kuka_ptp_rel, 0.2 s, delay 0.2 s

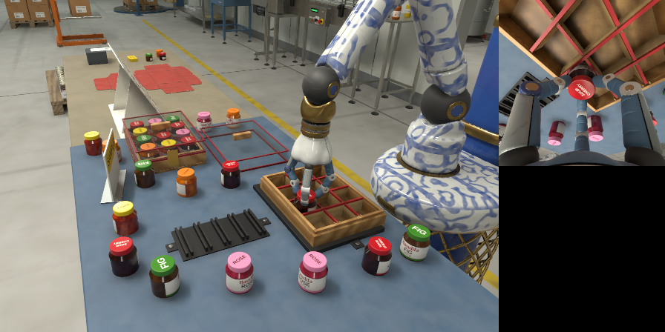R joints 20 20 23 120 -9 40 -101, 453 4 74, 4 3 -100, -33 94 1, 37, tips 0 -26 146, 22 14 146, -23 14 146. Torso joints 515. Base. Camera 882 579 545, -38 -78 -49, -90 43 2

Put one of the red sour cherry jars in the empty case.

GRIP(21.8)
SET_thumb({thumb_x 0.0, thumb_y -3.3, thumb_z 0.4})
SET_index({index_x 4.5, index_y 2.6, index_z 2.9})
SET_middle({middle_x -4.1, middle_y 3.2, middle_z 2.1})
